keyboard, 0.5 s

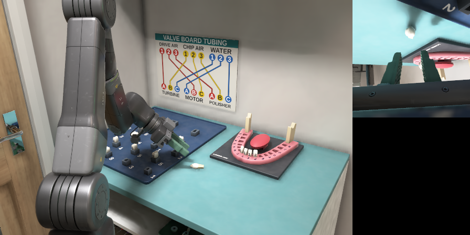R 9 522 945, 74 68 -5, 7 1 100, 29. Base. Camera 595, -1 40 92, 100 4 0

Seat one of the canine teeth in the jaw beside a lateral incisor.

> a1 f26 w1 l1
